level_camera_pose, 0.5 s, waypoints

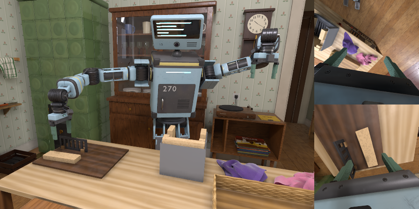R -496 385 936, 0 100 0, -30 0 -95, 86. L 572 68 1021, 0 100 0, 99 0 10, 110. Base. Camera 543, 0 22 97, 100 -2 0
R376596484500600500470500405086 L643517505500600500599500510110 B500500500

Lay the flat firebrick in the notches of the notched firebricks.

R372611484500600500477500403086
